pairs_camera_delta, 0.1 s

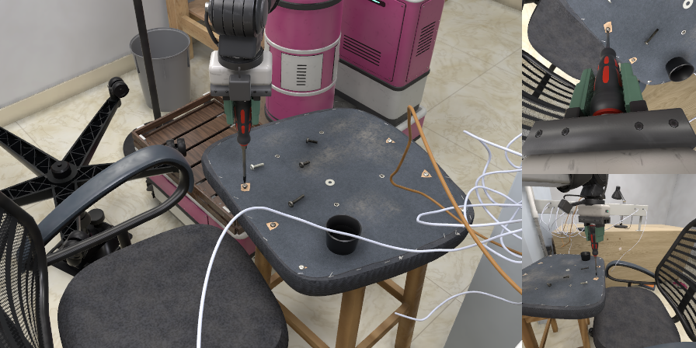R -30 -103 923, 1 72 69, 100 1 -3, 30. Camera 1399, -1 -73 -69

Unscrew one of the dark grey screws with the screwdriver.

position x=+0 y=+0 z=+0 rotation rx=+0.0 ry=+0.8 rz=+0.8 grip=-30
